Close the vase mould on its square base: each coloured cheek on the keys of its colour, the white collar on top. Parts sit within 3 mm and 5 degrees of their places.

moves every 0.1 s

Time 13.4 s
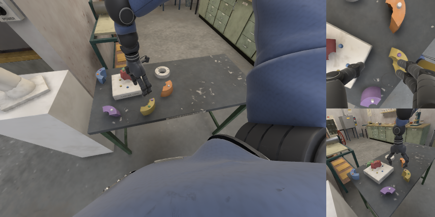C556 R469613361502600500568499427087t500445676i515554678m485554678e566484381

R530517452500478501500e514507502
R522514464499484500500e508508503
R513510477499490500500e505508503
R506505489
hold
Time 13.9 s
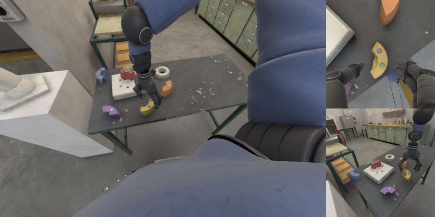C556 R480620346500600501585500447087t500445676i515554678m485554678e569486382

hold
hold
R500507499500500499500t500509500i500491500m500492500
R502515499t500512500i500488500m500488500
R502522499t500512500i500488500m500488500
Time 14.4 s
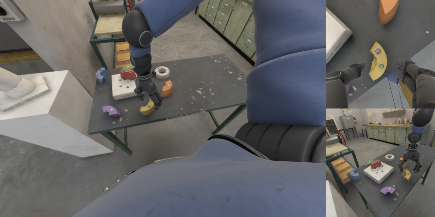C556 R480624346501600500584499446074t500452676i515547678m485548678e568488383

R500525499t500512500i500488500m500488500
R500522498t500512500i500488500m500488500e494517508
R500515499t500512500i500488500m500488500
R499507498t500512500i500488500m500488500
Rt500512500i500488500m500488500
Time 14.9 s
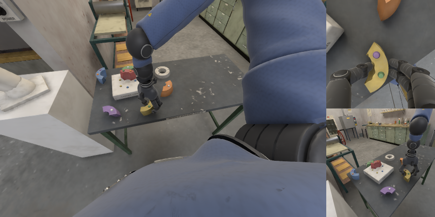C556 R481633345501600500584499446038t500470677i515530678m485530678e565496386

Rt500504500i500497500m500496500
Rt500507498i500495498m500494498
R500498500t500517493i500487495m500487495
R500493500t500526488i500479492m500480492
R498485500500501500500t500526488i500479492m500479492
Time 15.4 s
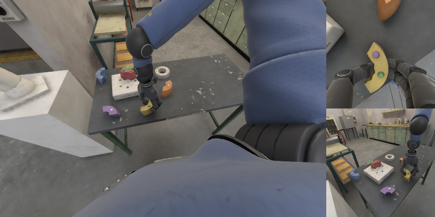C556 R481632346501600500584499446026t500476676i515524677m485524677e566495386

R493474503500506500500t500527488i500479492m500478492
R487464508500513500500e506479489
R479461516500524500500i500479493e503478489
R471463523500533500500e496483492
R467468528500539500500e490490495
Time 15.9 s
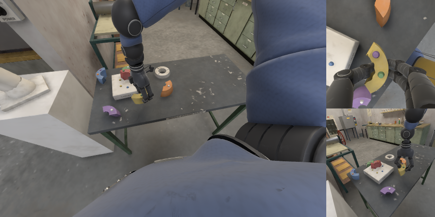C556 R471616354501600500557499418025t500477676i515524677m485524677e566486382

R465473529500541500500e486495498
R465478528500541500500e483498500
R465481528501541500500e479500501
R465483528501542500500e477503502
R465485528501542500500e476505503
